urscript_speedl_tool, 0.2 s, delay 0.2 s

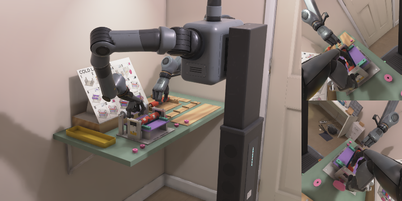R 61 667 2008, 1 100 0, -53 0 -85, 14, tips 17 24 107, 26 67 108, 6 44 74, -13 40 67. L -76 674 1820, 1 100 -1, -66 0 -75, 13, tips 17 -26 107, 26 -67 108, 6 -44 74, -13 -40 66. Base. Camera 799, 0 31 95, 100 0 0

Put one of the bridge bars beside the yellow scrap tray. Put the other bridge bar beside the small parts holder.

speedl(in_tool([-0.016, 0.018, 0.025, 0.01, 0.03, 0.34]), a=5) # right
rq_move(210) # right
set_thumb([0.000, 0.000, 0.000]) # right
set_index([0.000, 0.000, 0.000]) # right
set_middle([0.000, 0.000, 0.000]) # right
set_ring([0.000, 0.000, 0.000]) # right
speedl(in_tool([-0.018, -0.017, 0.014, -0.02, 0.03, -0.33]), a=5) # left
rq_move(209) # left
set_thumb([0.000, 0.000, 0.000]) # left
set_index([0.000, 0.000, 0.000]) # left
set_middle([0.000, 0.000, 0.000]) # left
set_ring([0.000, 0.000, 0.000]) # left
set_base([0.000, 0.000, 0.00])
